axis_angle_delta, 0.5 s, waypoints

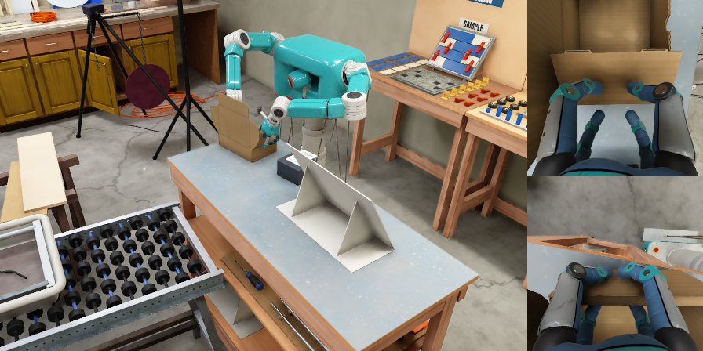R 498 -84 29, 1 -22 -98, -75 65 -15, 14, tips 0 -14 119, 13 0 121, 0 14 117, -13 0 119. L 469 135 85, 1 -46 -89, -68 -65 33, 46, tips 0 29 123, 29 0 122, 0 -30 123, -30 0 123. Base. Camera 1669 1507 1067, -55 -63 -54, -75 66 0

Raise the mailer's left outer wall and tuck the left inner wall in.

right position: -0.2 0.0 -0.9; rotation: -0.24 0.95 -0.19 0.8; gripper: 0.0; thumb: 0.0 1.3 -0.8; index: -2.7 0.0 -1.9; middle: 0.0 -1.6 -0.9; ring: 2.3 0.0 -1.5
left position: 0.8 -0.6 -1.9; rotation: 1.00 0.02 0.00 18.0; gripper: 4.6; thumb: 0.0 0.1 0.0; index: 0.5 0.0 0.2; middle: 0.0 0.1 0.0; ring: 0.0 0.0 0.0
base: 0.0 0.0 0.0
